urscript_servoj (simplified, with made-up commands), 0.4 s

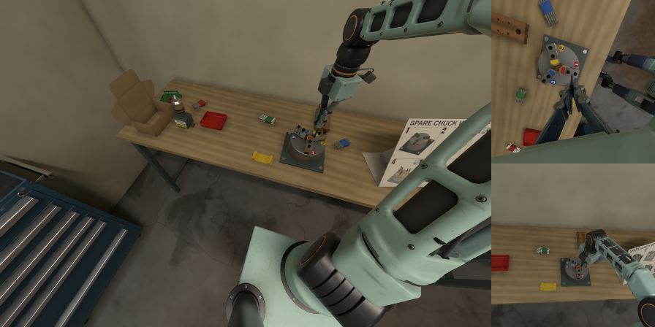R joints 30 24 45 97 -19 66 78, 508 37 1096, 1 -1 -100, -84 -54 0, 5. Torso joints 394. Base. Camera -13 156 1517, 52 17 -84, 31 -95 0
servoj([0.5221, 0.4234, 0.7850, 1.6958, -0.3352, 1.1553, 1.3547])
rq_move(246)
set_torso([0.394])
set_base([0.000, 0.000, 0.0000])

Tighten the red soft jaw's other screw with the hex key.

servoj([0.4440, 0.4251, 0.7002, 1.6464, -0.3068, 1.1741, 1.6467])
rq_move(255)
